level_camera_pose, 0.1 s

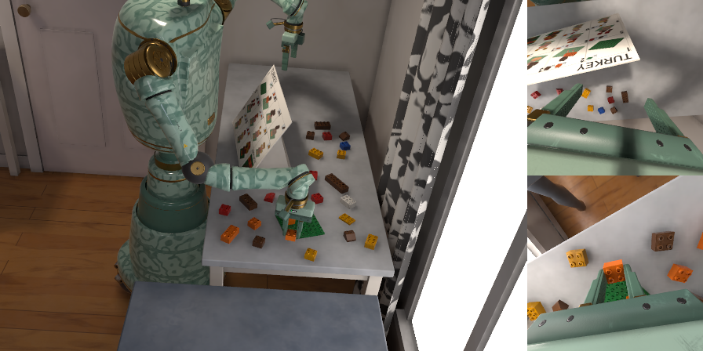R 174 1209 1331, 0 100 0, -97 0 24, 30. L 165 955 2006, -1 100 0, 32 0 95, 110. Base. Camera 1265, 4 60 80, 100 -7 0
R544802583500600500403500524030 L541739751499600500532500595110 B500500500

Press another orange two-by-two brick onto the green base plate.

R545799594500600500400500497021
